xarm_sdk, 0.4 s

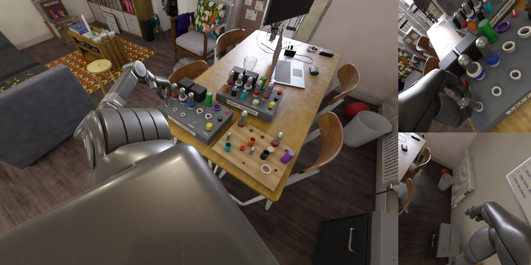R 553 -228 1336, 0 0 -100, 100 0 0, 96, tips 15 -12 123, 21 106 124, 4 106 125, -13 107 122, -28 104 102. L 223 709 872, 0 1 -100, -99 -17 -1, 12, tips 14 -33 124, 23 -60 125, 7 -59 125, -10 -43 56, -22 -42 51. Base. Head 58 54. Camera 30 64 1452, 31 49 -82, 85 -53 0
right.set_servo_cartesian([552.6, -227.6, 1336.0, 179.9, 0.1, 90.0])
right.set_gripper_position(850)
right.move_thumb(14.9, -12.0, 123.1)
right.move_index(21.1, 105.6, 124.2)
right.move_middle(3.9, 106.3, 125.3)
right.move_ring(-12.5, 106.7, 121.6)
right.move_little(-28.1, 104.4, 102.2)
left.set_servo_cartesian([222.8, 708.8, 872.1, -179.7, 0.5, -80.2])
left.set_gripper_position(106)
left.move_thumb(14.2, -32.7, 123.5)
left.move_index(23.4, -59.9, 124.9)
left.move_middle(6.6, -59.5, 125.2)
left.move_ring(-10.0, -42.9, 56.2)
left.move_little(-21.9, -41.8, 51.0)
base.move(0.0, 0.0, 0.0)
head.move(57.8, 54.4)

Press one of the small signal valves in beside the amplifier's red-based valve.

right.set_servo_cartesian([552.7, -227.9, 1335.9, 180.0, 0.1, 90.0])
left.set_servo_cartesian([223.6, 709.1, 864.1, -179.6, 0.7, -80.2])
left.set_gripper_position(0)
left.move_thumb(17.3, -57.3, 114.2)
left.move_index(21.1, -46.2, 119.9)
left.move_middle(5.6, -47.4, 119.2)
left.move_ring(-10.0, -42.8, 56.0)
left.move_little(-21.4, -41.4, 51.2)
base.move(0.1, 0.0, 0.0)
